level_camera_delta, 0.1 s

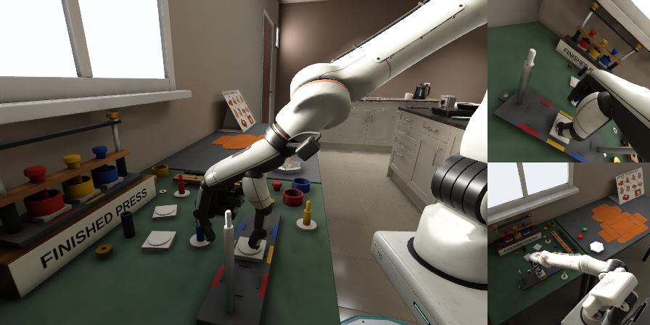R -23 281 383, -2 100 -3, -98 -2 21, 41, tips 21 23 176, 21 109 178, 9 62 105, -14 60 91, -30 55 83. Base. Camera 337, 0 33 95, 100 0 0

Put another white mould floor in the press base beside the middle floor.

R448496487500494500499t500500500i500500500m500500500r500499501l501500501
